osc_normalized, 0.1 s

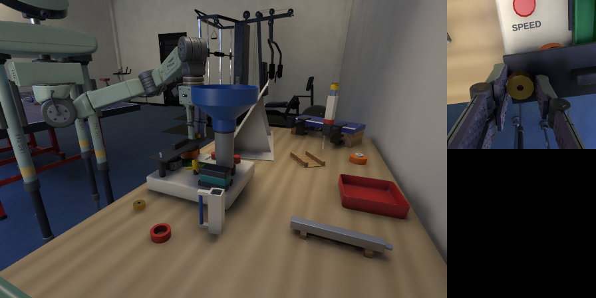R 719 256 121, 0 0 -100, 18 -98 0, 29. Base. Camera 1266 -189 313, -65 68 -34, 72 69 0

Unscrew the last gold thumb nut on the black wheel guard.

[0.003, 0.002, 0.000, 0.001, 0.001, 0.291, 0.73, 0.000, 0.000, 0.000]
